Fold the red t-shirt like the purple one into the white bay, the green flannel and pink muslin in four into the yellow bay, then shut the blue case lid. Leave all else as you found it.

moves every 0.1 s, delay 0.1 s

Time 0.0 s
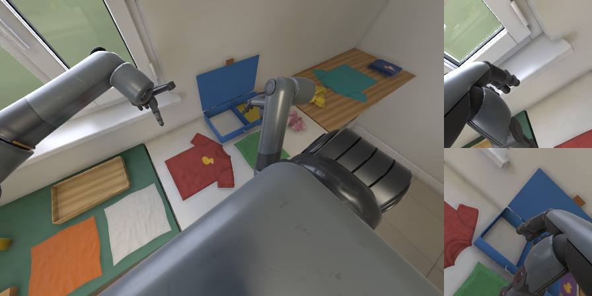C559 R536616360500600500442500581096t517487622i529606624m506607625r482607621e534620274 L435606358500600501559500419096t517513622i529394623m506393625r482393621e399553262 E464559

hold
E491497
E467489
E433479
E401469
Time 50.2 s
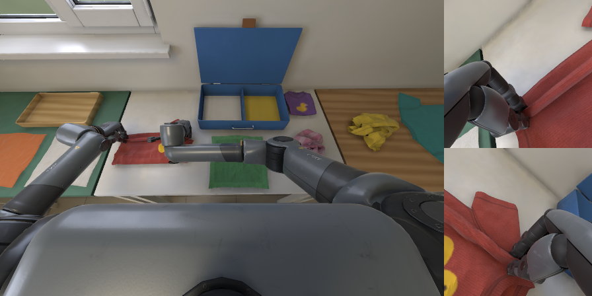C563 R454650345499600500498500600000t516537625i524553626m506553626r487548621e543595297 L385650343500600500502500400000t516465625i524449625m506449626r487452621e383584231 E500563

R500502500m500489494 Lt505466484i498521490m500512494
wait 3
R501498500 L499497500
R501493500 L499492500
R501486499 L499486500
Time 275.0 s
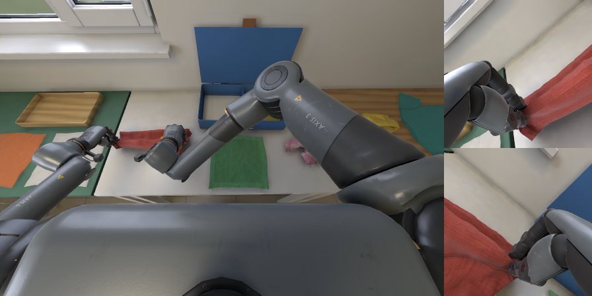C563 R452636333500596527498473596000t515537624i524551625m506552625r487548621e532555315 L385636333500596527502527404000t515462624i524449625m506448625r487452621e382570211 E500563

R500486513513500501500 L500488511513500500500
R500487514513500500500e491493498 L500489513512500500500m500511494
R500488515513500500500 L500490514512500501500
R500489515512500500500 L500491514512500501500
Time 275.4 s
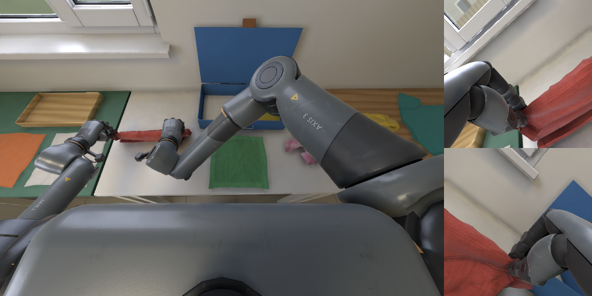C563 R452629339499589546499454589000t515537624i524551625m506552625r487548621e529553314 L385631339499589545501545411000t515462624i524449625m506447625r487452621e389580208 E500563

R500491513510500500500 L500494511510500500500
R500494510507500500500 L500496508507500500500
R500497505504500500500 L501498505504500500500
hold
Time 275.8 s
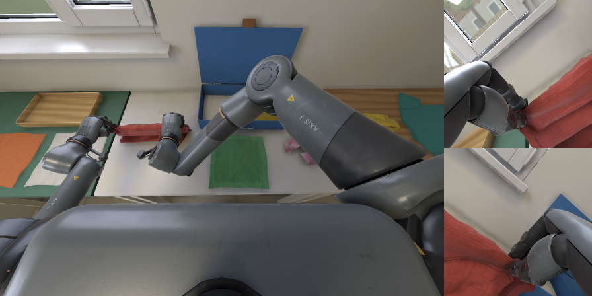C563 R452626345499582557499443582000t515537624i524551625m506552625r487548621e527552313 L385628344499582557501557418000t515462624i524449625m506447625r487452621e394589209 E500563

hold
hold
hold
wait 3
R500501496 L500501495501500500500
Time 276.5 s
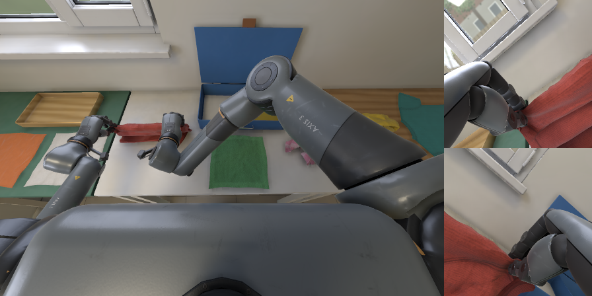C563 R452626345499582558499442582000t515537624i524551625m506552625r487548621e527552313 L385628344499582557501557418000t515462624i524449625m506447625r487452621e395590210 E500563

R500502491502500500500e502509499 L500502491502500500500
R500504486503500500500e503516498 L500504487503500500500
R501506484504500500500e501521496 L500506485504500500500
R501508485505500500500e502523495 L501509485504500500500
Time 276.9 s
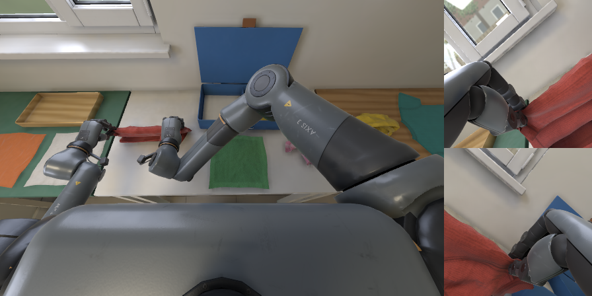C563 R452627341499580560499440580000t515537624i524551625m506552625r487548621e527556313 L385629340499580560501560420000t515462624i524449625m506447625r487452621e397590206 E500563

R500511486504500500500e501525493 L501511486504500500500
R500513487504500500500e501526492 L500512487504500500500
R500514487504500500500e501526491 L500513489504500500500
R501515488503500500500e502525490 L501514489503500500500
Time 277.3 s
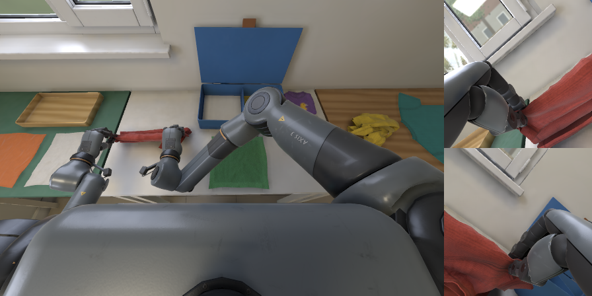C563 R452632335499576565499435576000t515537624i524551625m506552625r487548621e527566310 L385634334499576565501565424000t515462624i524449625m506447625r487452621e403592201 E500563

R501515489502500500500e503523490 L500513490502500500500
R501515490e503522490 L500513491
R500515490e504522490 L500513491
R500515490e505521489 L501513491
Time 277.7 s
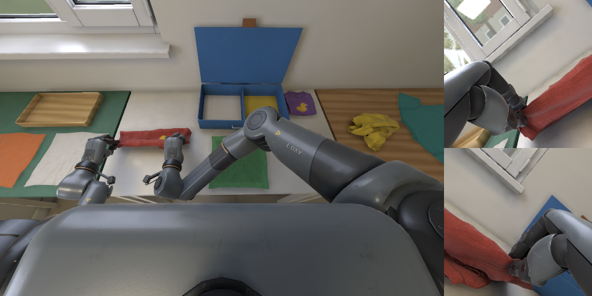C563 R452638330499574567499433574000t515537624i524551625m506552625r487548621e528577306 L385640330499574567502567426000t515462624i524449625m506447625r487452621e407594199 E500563

R500515490e505521488 L501513491
R500515490e504520487 L500513492
R500515491e504519487 L500512492
R500512493e504515489 L500510494
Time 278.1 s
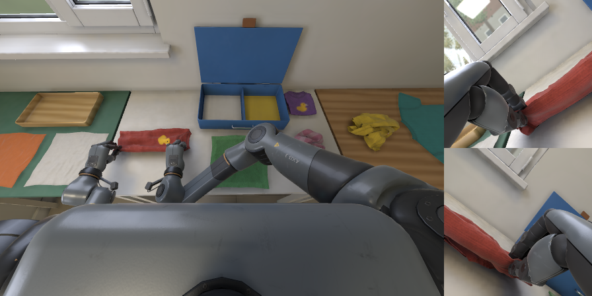C563 R452645326499574567499433574000t515537624i524551625m506552625r487548621e530586300 L385645326499574567502567426000t514462624i524449625m506447625r487452621e409594198 E500563

R501509495e503510492 L500507496
Re502505496 L500503498
R500501499
R500500500
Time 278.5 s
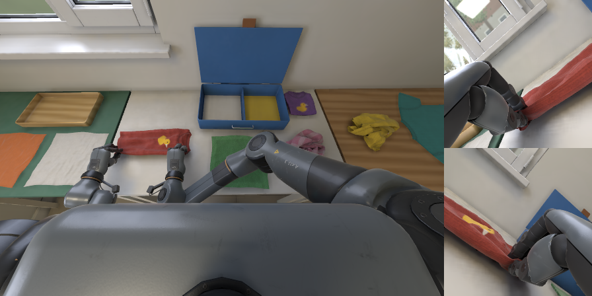C563 R452648324499574567499433574000t515537624i524551625m506552625r487548621e531591296 L385648325499574567502567426000t514462624i524449625m506447625r487452621e410595198 E500563

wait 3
L501500500
L501500501
hold
hold
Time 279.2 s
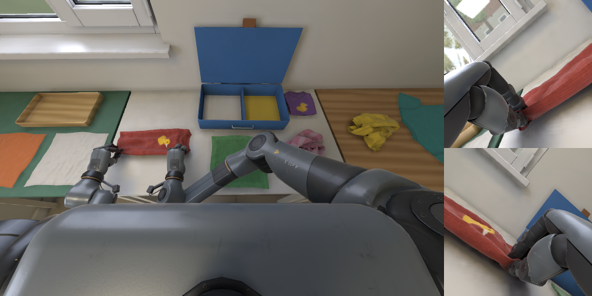C563 R452648324499574567499433574000t515537624i524551625m506552625r487548621e531591296 L385648325499574567502567426000t514462624i524449625m506447625r487452621e410595198 E500563

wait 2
R500499500t506528488i499484493m500492496r500503500 L500499499t506471487i499517493m500508496r500498500
Rt503509496i500503500m500505499r499511501e504503498 L500498499t504490495i500500498m500495498r499489501
R500498499t502486500i502517501m500516500r498522502 L500498500t502514500i502481501m500483500r498479501
R501498499t502478501i502525500m500521500r498522500e505505497 L500498500t502524500i502477500m500478500r498477500
R500498499t502474500i502524498m500517499e505506497 L500498500t502527500i502478499m500483500
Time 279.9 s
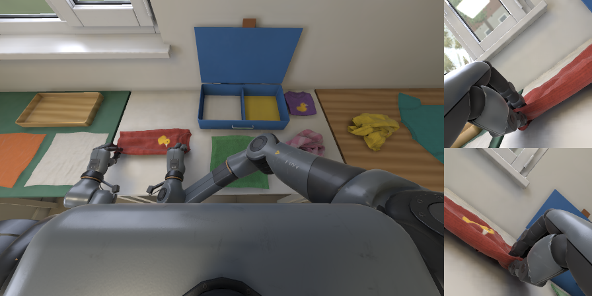C563 R452648324499574567499433574003t516538623i524555626m506558625r486558622e532592296 L385648325499574567502567426002t515461623i524444625m506442624r487442622e410594198 E500563

R500498500t500486500i501514499m500512500r499508499e505506497 L500498500t501515500i501487499m500489500r499491499
R500499499m500506500r499507499e504505497 L500498499r499493500
R500499499e504504497 L500499499t500505500i500498500
Rt499496500i500499500r500503500e504504497 L500499500t499504500m500499500r500497500
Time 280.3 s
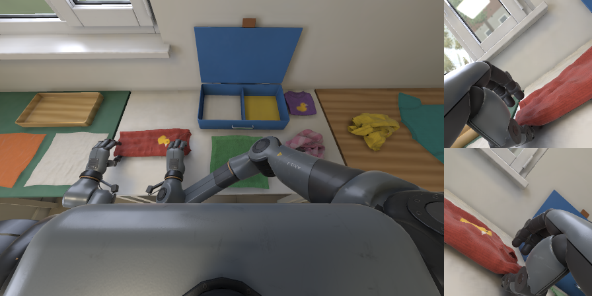C563 R452646324499574567499433574043t517518623i526578625m506577625r485574621e533595295 L385646325499574567502567426043t517483623i526423625m506423625r485425621e409594197 E500563

R500499500 L500499500t499504500
R500498500e504505496 L500498499
R500498499e505506495 L500498499
R500498499t500501500e504505496 L500498500t500501500
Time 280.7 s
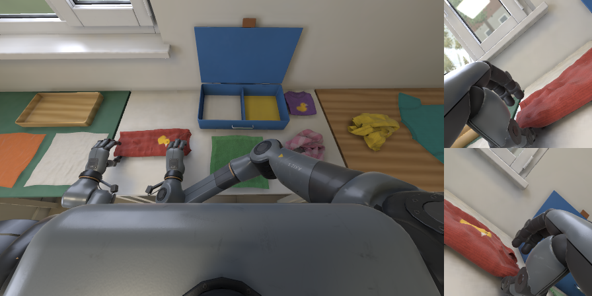C563 R452646324499574567499433574047t516514623i526577625m506578625r485578621e535596293 L385646324499574567502567426047t517486623i526422625m506422625r485422621e409594197 E500563

R500498500e504504497 L500498500t500498500
R500499500t500502500
hold
hold
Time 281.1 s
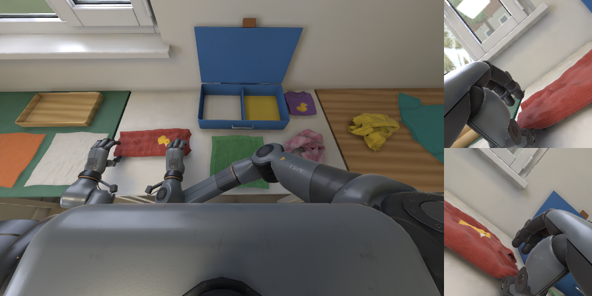C563 R452645323499574567499433574046t517515623i526577625m506578625r485578621e536598292 L385645324499574567502567426047t517485623i526422625m506422625r485422621e409593196 E500563

Lt500499500
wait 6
R500495499497500500500 L500494500497500500500
R500489498493500500500e509502501 L500488500493500500500
R501484499489500500500e513504499 L500483500489500500500
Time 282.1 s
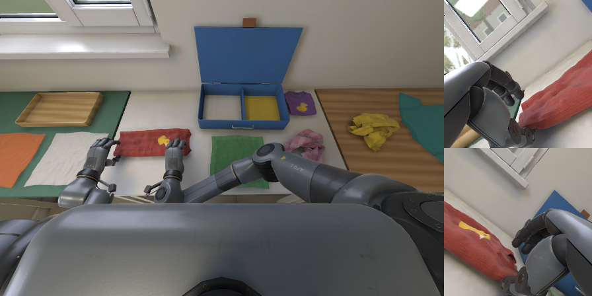C563 R452643323499577564499436577045t517516623i526577625m506578625r485578621e537598292 L385643324499577564502564423045t517484623i526422625m506422625r485422621e409592196 E500563

R501481499486499500500e513502502 L501481500487501500500
R501483500488495499500 L501482500488505501500
R500486501491492498500 L500485502490509501500
R500487501492489497500 L500487503492511502500
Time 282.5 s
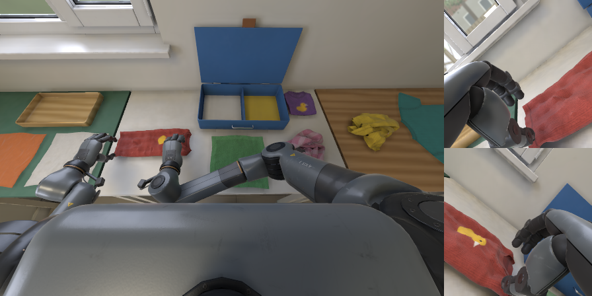C563 R452637322497587549494451587045t517516623i526577625m506578625r485577621e542599294 L385636324501587550497550413045t517484623i526422625m506422625r485422621e397580196 E500563

R500488501493487497500 L501487504494513502500
R500488502494486498500 L502487505494514502500
R500489501494486498500 L503489505494514502500
R499490502494486497500e516486513 L504489506494514503500
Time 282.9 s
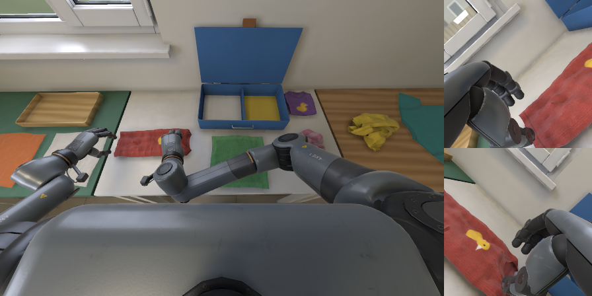C563 R452631323492592539475460588045t517516623i526577625m506578625r485577621e550595299 L386631325506592540478540411045t517484623i526422625m506422625r485422621e382559205 E500563

R498491502494486497500e514485513 L504490508494514503500
R498491502494486498500e514487511 L505491509494514502500e490464537
R499492502494486498500e514488510 L506492510494514502500e493471536
R498493502494486498500e512487509 L507493510494514502500e497477535
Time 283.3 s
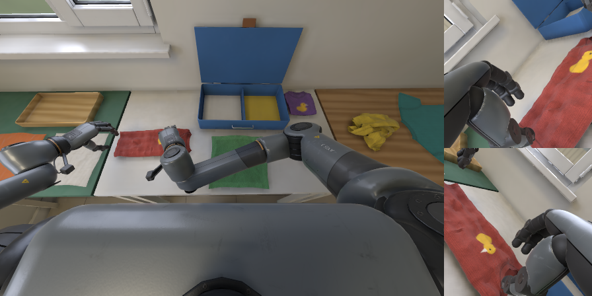C563 R451627323488595528454470584045t516516623i526577625m506578625r485577621e557589304 L388627328510595529458531415045t517484623i526422625m506422625r485422621e375540221 E500563

R497494502494487498500e510486508 L507494511494514502500e499481534
R497495502494487497500 L507495513494514502500e500484535
R497496503494487497500 L508496513494514502500e503484537
R497498503495489498500 L507498511495511502500e505484534
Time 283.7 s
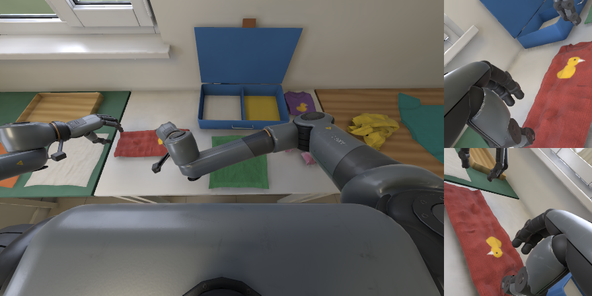C563 R449625323488598517437479574045t516516623i526577625m506578625r485577621e561583308 L391625333512598518439522424045t517484623i526422625m506422625r485422621e374531236 E500563

R499499503497492499500 L505499508497507501500e505487527
R500499501498496500500 L502498505499504501500
hold
R500500499
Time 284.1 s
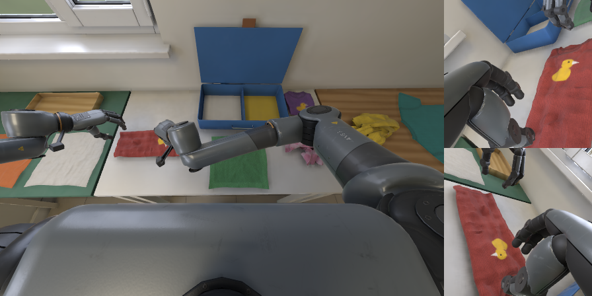C563 R449625324488599511429483568045t516516623i526577625m506578625r485577621e563579310 L393625336512598513431517429045t517484623i526422625m506422625r485422621e376525248 E500563

hold
hold
L500499500
L499496501501501500500
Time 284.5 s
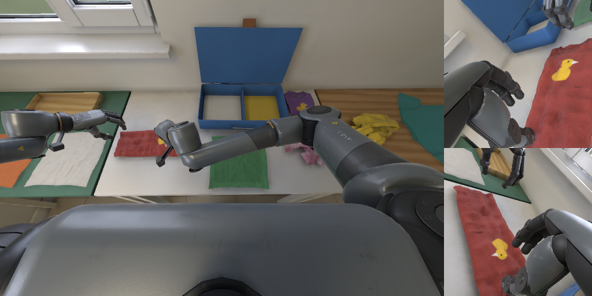C563 R449625324488599512429483569045t516516623i526577625m506578625r485577621e563579310 L393625336512598513431517429045t517484623i526422625m506422625r485422621e376525248 E500563

L497491502503502500500
L495488503504503500500
L495487503505505500500e496509490
L495486503505506500500e495514487
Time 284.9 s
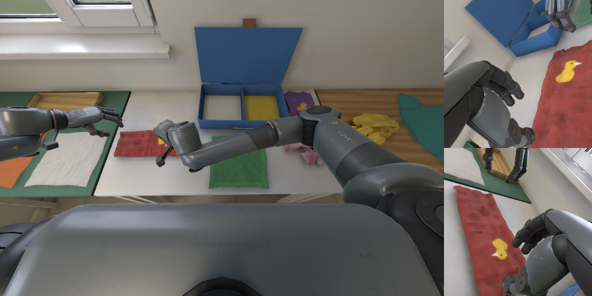C563 R449625324488599512429483569045t516516623i526577625m506578625r485577621e563579310 L391621337512598517429520433045t517484623i526422625m506422625r485422621e376527245 E500563

L496486502505507500500e495517487
L497489500504508500500e496519488
L499493500504509500500e496524492
L502498500503510500500e496529493
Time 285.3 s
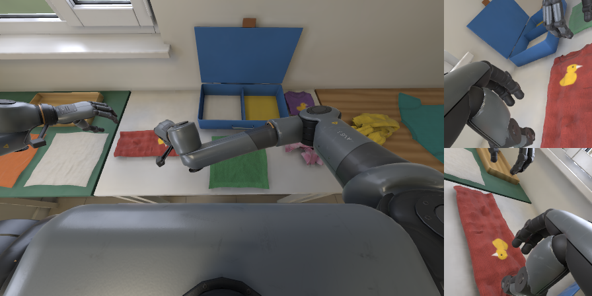C563 R449624324488599512429483569045t516516623i526577625m506578625r485577621e563579310 L390615338514596523422525443045t517484623i526422625m506422625r485422621e374533240 E500563

L505503500501510500500e497533499
R500500500e500499500 L509509501499511501500e499536503
L513513503498511502500e500537510
L516516506497511503500e503537513
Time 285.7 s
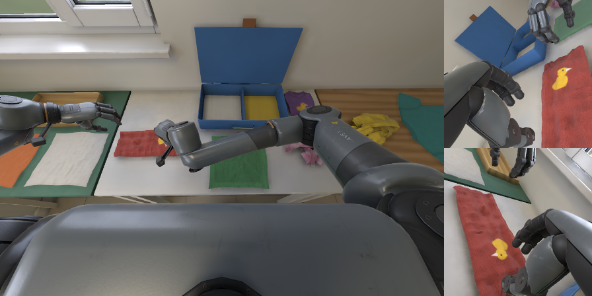C563 R449625324488599512429483569045t516516623i526577625m506578625r485577621e563579310 L393618338517596521413525457045t517484623i526422625m506422625r485422621e372548239 E500563

L519517508496512504500e505535519
L521518510495512505500e506530526
L522517512494511505500e508526527
L523514513494510506500e510524528
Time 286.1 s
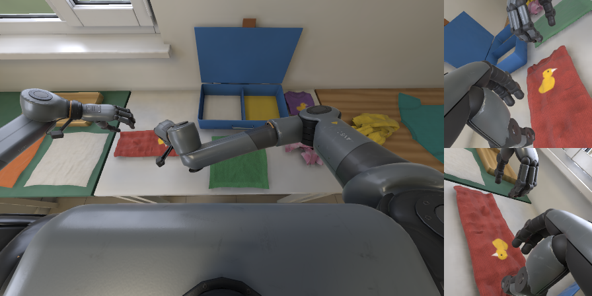C563 R449625324488599512429483569045t516516623i526577625m506578625r485577621e563579310 L402625342514598512405517472045t517484623i526422625m506422625r485422621e374563247 E500563

L522512513495509507500e511520527
L520510512496508506500e510514525
L517507510496507506500e509510523
L514504509497505505500e508508519
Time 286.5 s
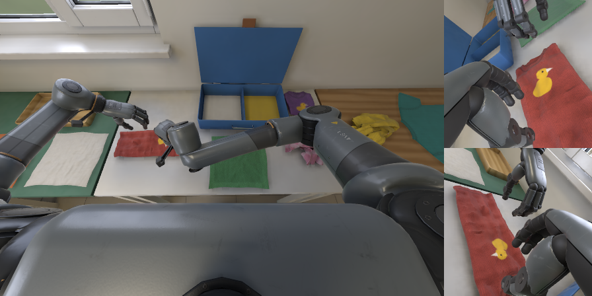C563 R449625324488599512429483569045t516516623i526577625m506578625r485577621e563579310 L411631347506600503401506484045t517484623i526422625m506422625r485422621e379572259 E500563

L510503507498504504500e507505514
L506502504e504502508
L503500502500501501500e501500503
Le500501501
